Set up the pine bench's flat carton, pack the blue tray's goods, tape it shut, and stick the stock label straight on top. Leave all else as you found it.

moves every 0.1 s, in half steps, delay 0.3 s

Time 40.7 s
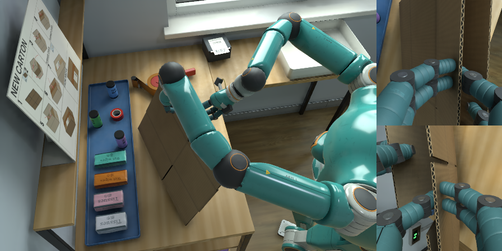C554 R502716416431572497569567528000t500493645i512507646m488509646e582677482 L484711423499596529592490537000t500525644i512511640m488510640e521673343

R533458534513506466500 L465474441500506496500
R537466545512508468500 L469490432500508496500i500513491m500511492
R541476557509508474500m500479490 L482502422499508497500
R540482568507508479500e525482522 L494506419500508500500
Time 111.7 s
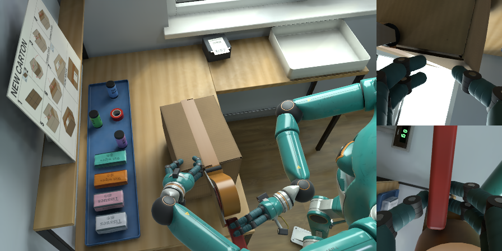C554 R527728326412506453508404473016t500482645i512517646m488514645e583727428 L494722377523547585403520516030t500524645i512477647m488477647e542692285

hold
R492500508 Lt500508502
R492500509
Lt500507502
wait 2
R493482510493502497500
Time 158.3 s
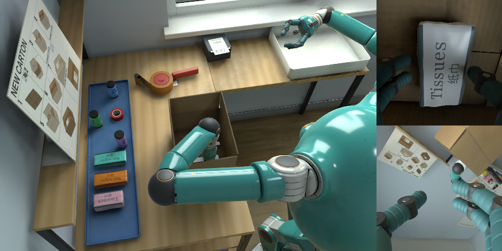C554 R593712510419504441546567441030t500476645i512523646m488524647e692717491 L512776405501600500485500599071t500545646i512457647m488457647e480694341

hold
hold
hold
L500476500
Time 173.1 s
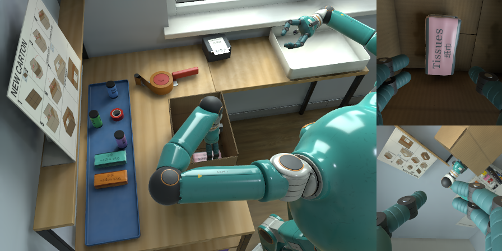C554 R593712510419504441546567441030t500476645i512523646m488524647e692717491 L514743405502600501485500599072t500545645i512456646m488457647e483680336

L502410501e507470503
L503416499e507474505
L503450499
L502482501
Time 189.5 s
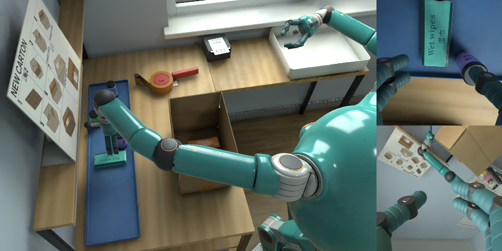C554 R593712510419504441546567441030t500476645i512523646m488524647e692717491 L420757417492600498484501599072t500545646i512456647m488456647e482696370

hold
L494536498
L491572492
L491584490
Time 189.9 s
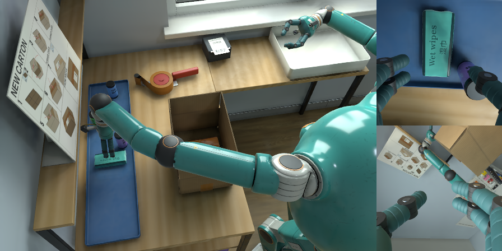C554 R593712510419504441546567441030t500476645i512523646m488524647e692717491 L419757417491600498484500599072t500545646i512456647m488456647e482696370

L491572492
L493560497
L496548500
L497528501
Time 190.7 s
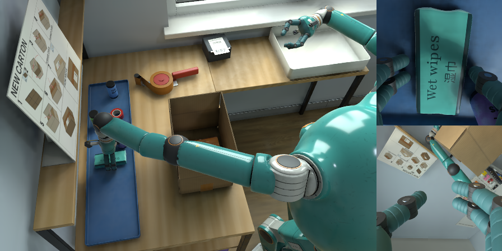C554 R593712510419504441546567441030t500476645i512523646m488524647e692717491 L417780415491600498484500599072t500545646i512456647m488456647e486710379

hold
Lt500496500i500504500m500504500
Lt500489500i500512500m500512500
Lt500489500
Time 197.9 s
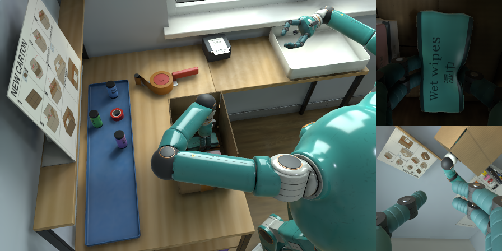C554 R593712510419504441546567441030t500476645i512523646m488524647e692717491 L509772427498600500485500599037t500528646i512474647m488474647e480696361

Li500490499m500490499
Lt500504500
Li500499500m500499500
hold
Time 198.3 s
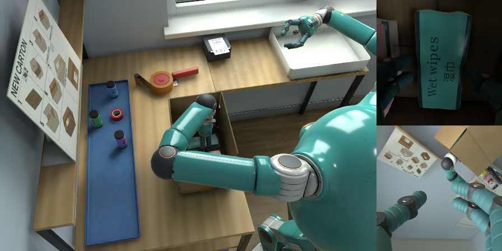C554 R593712510419504441546567441030t500476645i512523646m488524647e692717491 L509772427498600500485500599068t500543646i512458647m488458647e480696361

hold
hold
hold
L500494500
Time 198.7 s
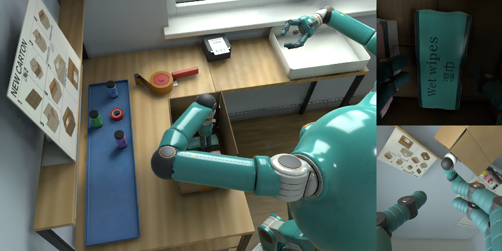C554 R593712510419504441546567441030t500476645i512523646m488524647e692717491 L509772427498600500485500599073t500546646i512456646m488456647e480696361

L500458500e500474496
L502418501e501454492
L504400502
L504400502
L504404502
L503400503
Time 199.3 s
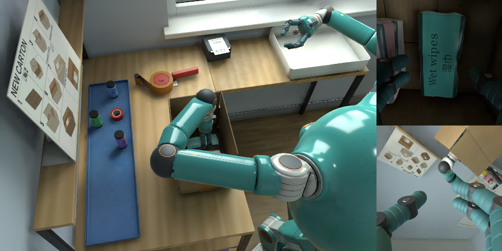C554 R593712510419504441546567441030t500476645i512523646m488524647e692716491 L509760427498600500485500599073t500546646i512456646m488456647e480688359

L504400502
L504400502
Re499500502 L504402502e511458505
L504408502e510460502
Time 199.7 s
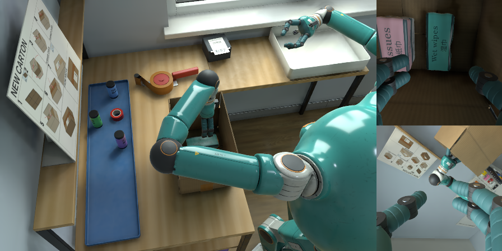C554 R593712510419504441546567441030t500476645i512523646m488524647e692717491 L510741428498600500485500599073t500546646i512456646m488456647e481682359

L502442501
L500480500
hold
hold
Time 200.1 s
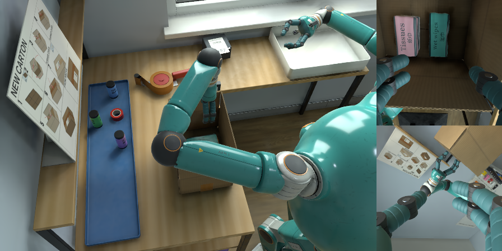C554 R593712510419504441546567441030t500476645i512523646m488524647e692717491 L510718428498600500485500599073t500546646i512456646m488456647e484673360

hold
hold
hold
hold
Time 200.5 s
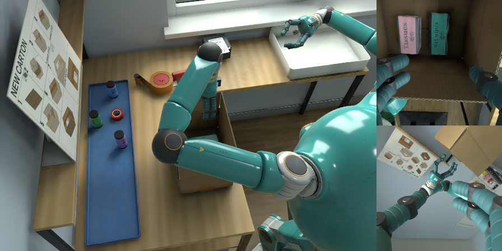C554 R593712510419504441546567441030t500476645i512523646m488524647e692717491 L510717428498600500485500599073t500546646i512456646m488456647e484673360

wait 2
B500499501
B501498506
B502495513
B503492521
B505489528
B506487536
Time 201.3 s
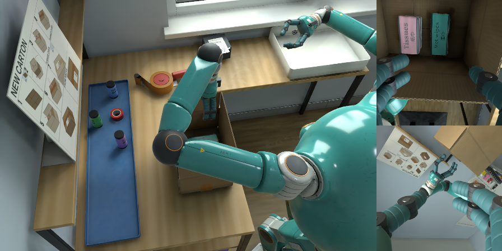C554 R591712510420504440547567442030t500476645i512523646m488524647e690717493 L510717426498600500483500599073t500546646i512456646m488456647e484673358

B507484543
B508482549
B509479554
B510477561
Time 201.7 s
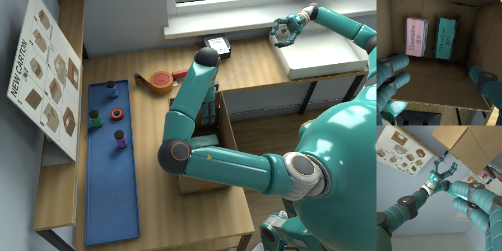C554 R581712512426504433552567446030t500476645i512523646m488524647e683717501 L508717421498600499475500597073t500546646i512456646m488456647e488673352

B512476566
B513474570
B513473574
B513472578
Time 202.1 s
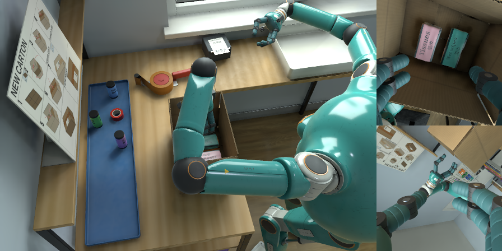C554 R559712512440504420561567458030t500476645i512523646m488524647e659717523 L505717409498600499456500590073t500546646i512456646m488456647e500673336

B514471580
B515470582
B515469583
B515469584
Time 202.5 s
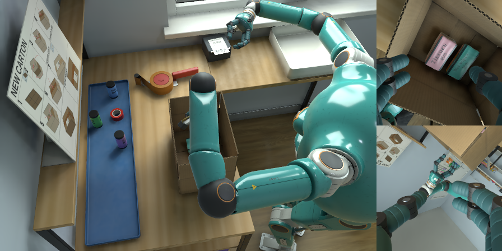C554 R533712507461504408569567473030t500476645i512523646m488524647e628717541 L505717394498600499437500577073t500546646i512456646m488456647e517673322

B515470583
B515470582
L498500499501500498500 B514470580
B513471578
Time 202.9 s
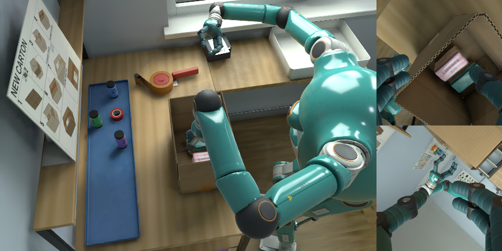C554 R508712495485504401574567491030t500476645i512523646m488524647e591717551 L508717378499600498419500559073t500546646i512456646m488456647e538673311

B513473574
B513474570
B512476566
B510478562
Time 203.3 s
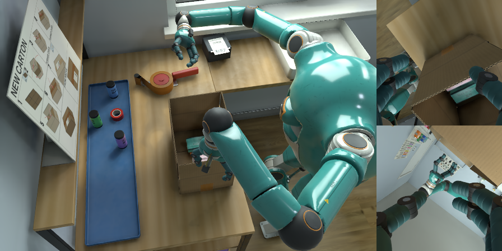C554 R487712478509504400574567509030t500476645i512523646m488524647e555717552 L515717365500600499408500538073t500546646i512456646m488456647e560673306

B509480555
B508481549
B507484543
B506486537
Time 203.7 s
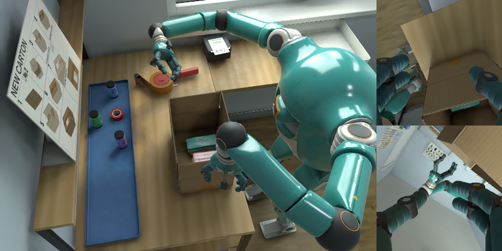C554 R475712462525504403571567521030t500476645i512523646m488524647e532717548 L522717356500600499402500522073t500546646i512456646m488456647e574673306

B505489529
B503492521
B502495514
B501498507
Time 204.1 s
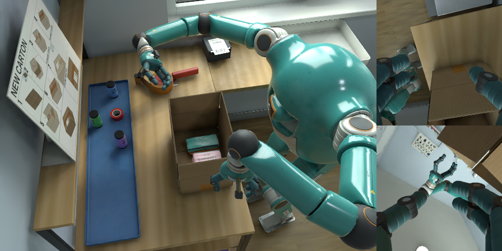C554 R467712450538504408568567531030t500476645i512523646m488524647e510717541 L528717350500600499400500509073t500546646i512456646m488456647e588673308

hold
hold
hold
hold
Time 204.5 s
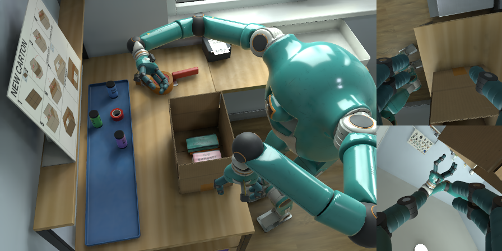C554 R466712447540504409567567532030t500476645i512523646m488524647e506717539 L530717349500600499400500506073t500546646i512456646m488456647e591673308

R490500493498512490500t500497500i500503500m500502499
R480500485495524481500t500489500i500511500m500510499
R479498484495528476500t500488500i500512500m500512500
R479498484495528476500
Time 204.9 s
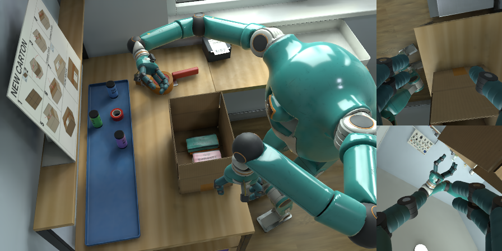C554 R466712446539503408568566531030t500476645i512523646m488524647e506717539 L530717349500600499400500506073t500546646i512456646m488456647e591673308

R477500483494528478500
R477500483496528479500
R477500483497528477500
R479500484497530477500
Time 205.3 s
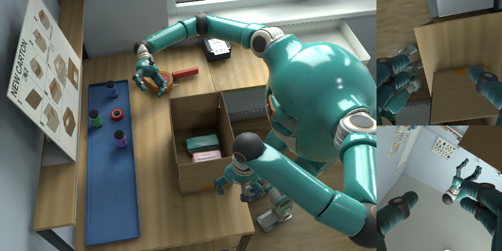C554 R460712442517494402584552511053t500464645i512535647m488535647e511719544 L530717349500600499400500506073t500546646i512456646m488456647e591673308

R479502482498530475500
R479504482500528476500
R480504485501526477500
R482506486502528475500
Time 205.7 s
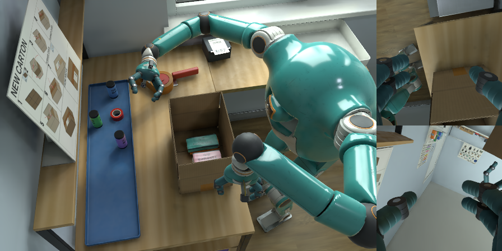C554 R455712439494491401593537491054t500464645i512535647m488535647e514719547 L530717349500600499400500506073t500546646i512456646m488456647e591673308

R482508486505528474500
R482510486505526474500
R482510486507524475500
R484512487509524475500
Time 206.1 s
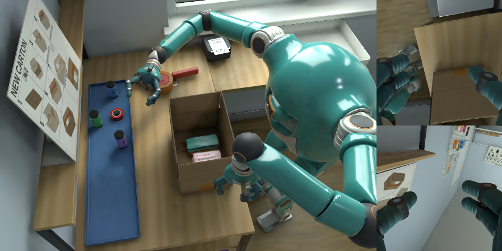C554 R450713435472495404594519472054t500464645i512535647m488535647e515716548 L530717349500600499400500506073t500546646i512456646m488456647e591673308

R484512487509524474500
R486514487509524474500
R484514491511524474500
R483516493511524474500
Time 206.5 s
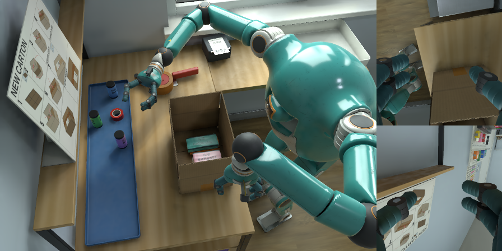C554 R446716432456507411590503456054t500464645i512535647m488535647e512706547 L530717349500600499400500506073t500546646i512456646m488456647e591673308

R485516494511524474500
R487518494512524472500
R489518495514524473500
R489520495516522474500
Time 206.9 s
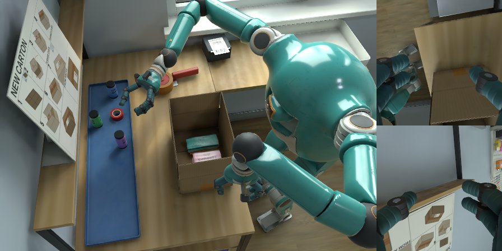C554 R442720430443523421579490440054t500464645i512535647m488535647e507693543 L530717349500600499400500506073t500546646i512456646m488456647e591673308

R489522495516522474500
R489522495516522474500
R490524498515522476500
R491524500517522477500
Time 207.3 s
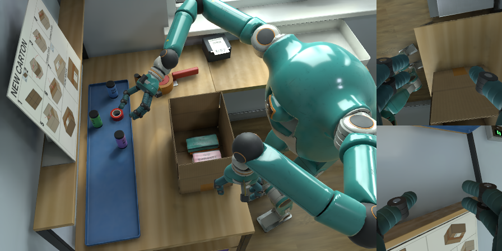C554 R439724430437543435565483426054t500464645i512535647m488535647e503688537 L530717349500600499400500506073t500546646i512456646m488456647e591673308

R490524502517522475500
R493526501517522475500
R492528503517522475500
R491528505519520476500
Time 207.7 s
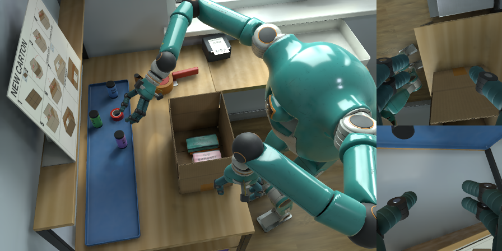C554 R437730430437561452548482414054t500464645i512535647m488535647e498687529 L530717349500600499400500506073t500546646i512456646m488456647e591673308

R491526505519520478500
R492528503519522478500
R491528505519522478500
R491528505519520476500
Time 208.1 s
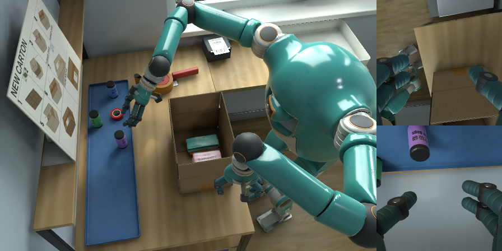C554 R436737432444578471531487406054t500464645i512535647m488535647e493688519 L530717349500600499400500506073t500546646i512456646m488456647e591673308

R491526505517520477500
R491526505516520479500
R495516502510512487500
R500504500504504495500
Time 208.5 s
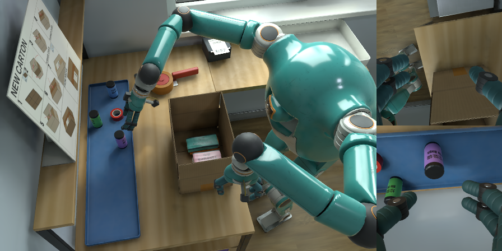C554 R434743433456589490514496401054t500464645i512535647m488535647e489689508 L530717349500600499400500506073t500546646i512456646m488456647e591673308

hold
R500500500
R496506498
R484536497
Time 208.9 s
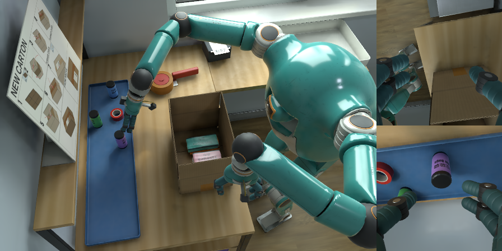C554 R434745434462592497508500400054t500464645i512535647m488535647e488689504 L530717349500600499400500506073t500546646i512456646m488456647e591673308

R474566495
R470576494
R470570494e495530476
R475560498
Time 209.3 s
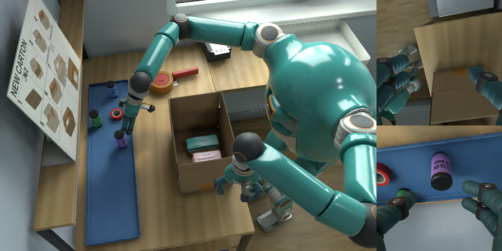C554 R431753433462592497508500400054t500464645i512535647m488535647e487693501 L530717349500600499400500506073t500546646i512456646m488456647e591673308

R481544498
R489526500
hold
R500500500
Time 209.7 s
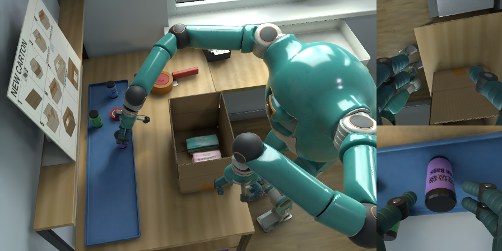C554 R425766432462592497508500400054t500464645i512535647m488535647e486700497 L530717349500600499400500506073t500546646i512456646m488456647e591673308

hold
Rt500504500i500496500m500496500
Rt500512500i500488500m500488500
Ri500488500m500488500
Rt500502500i500498500m500498500
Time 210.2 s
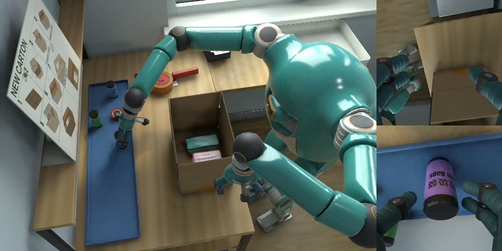C554 R425767432461592497508500400054t500464645i512535647m488535647e486700497 L530717349500600499400500506073t500546646i512456646m488456647e591673308

Rt500505499i500496499m500495499
Rt500501500i500499500m500498500
Rt500505499i500496499m500495499
Rt500507498i500494499m500494498
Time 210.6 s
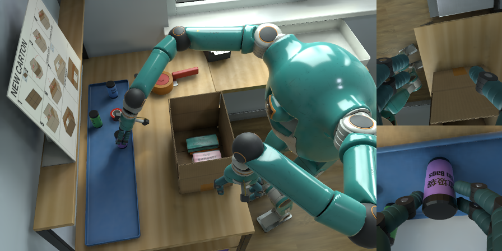C554 R425767432461592497508500400037t500473645i512526646m488527647e486700497 L530717349500600499400500506073t500546646i512456646m488456647e591673308

Rt500508498i500493499m500493498
Rt500507498i500494499
Rt500506499i500495499m500495499
Ri500496499m500495499
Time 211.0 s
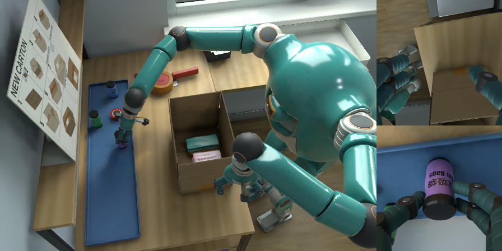C554 R425767432461592497508500400026t500479644i512521646m488521646e486700497 L530717349500600499400500506073t500546646i512456646m488456647e591673308

Rm500496500
Rt500502500i500498500m500498500
Rt500501500i500499500
Rt500500501m500499500
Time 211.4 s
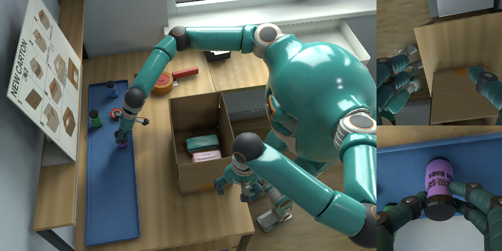C554 R425767432461592497508500400020t500481644i512519645m488519645e486700497 L530717349500600499400500506073t500546646i512456646m488456647e591673308

R503492499i500500501
R510456498t500501500m500500501
R519418495
R536404487t500501500m500499500
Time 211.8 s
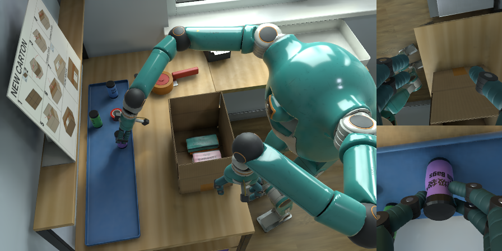C554 R425767432461592497508500400022t500480645i512519646m488519646e486700497 L530717349500600499400500506073t500546646i512456646m488456647e591673308

R549410478500498500500
R554416471e502454494
R555414469503498499500e504454491
R557416470503498499500e504458486
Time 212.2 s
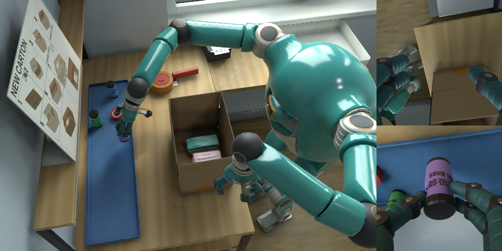C554 R432748429461592496509500400024t500479646i512520647m488520647e487692499 L530717349500600499400500506073t500546646i512456646m488456647e591673308

R557416468501498498500e505456483
R555416469500498500500
R557414470500496500500
R560422472
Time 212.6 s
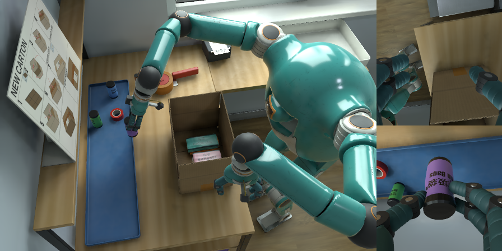C554 R443732424461592496510500401024t500479646i512520647m488520647e488684498 L530717349500600499400501506073t500546646i512456646m488456647e591673308

R564424473
R576438476500498500500
R590456483
R601474489501498498500e508474491
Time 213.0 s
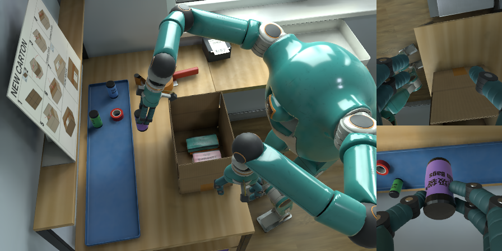C554 R456713417461592495513500401024t500479646i512520647m488520647e489675493 L530717349500600499400501506073t500546646i512456646m488456647e591673308

R603486495501498498500e508474491
R605492495e515460491
R597494497e517458486
R560498498
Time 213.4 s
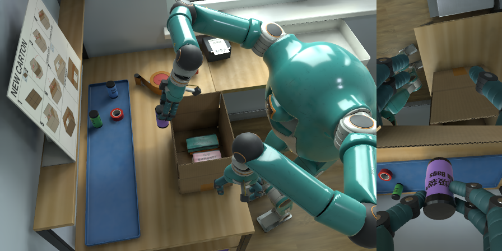C554 R479705414461592494514500401024t500479646i512520647m488520647e491667489 L530717349500600499400500506073t500546646i512456646m488456647e591673308

R520498500501498498500
hold
hold
hold
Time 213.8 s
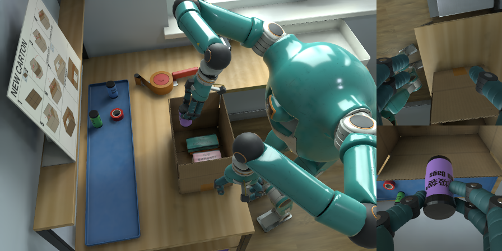C554 R493704413461592494515500401024t500479646i512520647m488520647e493662487 L530717349500600499400500506073t500546646i512456646m488456647e591673308

hold
hold
hold
hold
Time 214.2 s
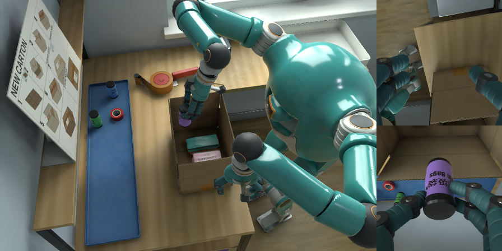C554 R493704413462592494515500401024t500479646i512520647m488520647e493662487 L530717349500600499400500506073t500546646i512456646m488456647e591673308

R499544497
R497588497
R494608499500502500500
R494604499
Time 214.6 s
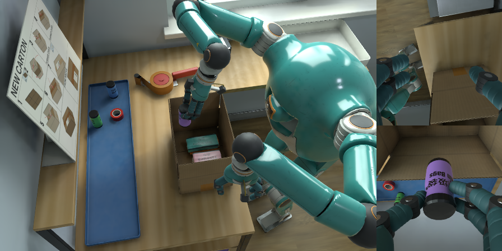C554 R493707413462592494515500401024t500479646i512520647m488520647e493663487 L530717349500600499400500506073t500546646i512456646m488456647e591673308

R496606498e486546498
R496606498
R496604498
R496604498498500499500
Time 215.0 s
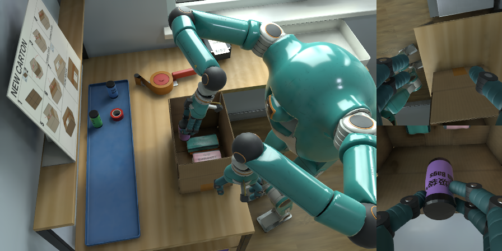C554 R491728413462592495514500401024t500479646i512520647m488520647e490672486 L530717349500600499400500506073t500546646i512456646m488456647e591673308

R496600500
R496594498
R498576499
R500554500e500526491
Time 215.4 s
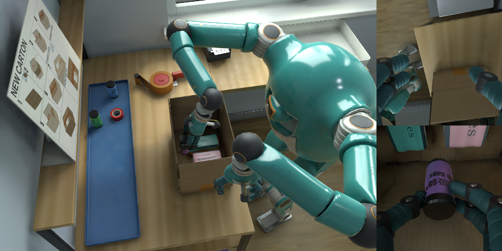C554 R490753412462592495514500401024t500479646i512520647m488520647e486687485 L530717349500600499400500506073t500546646i512456646m488456647e591673308

R500528500
R500508500
hold
hold
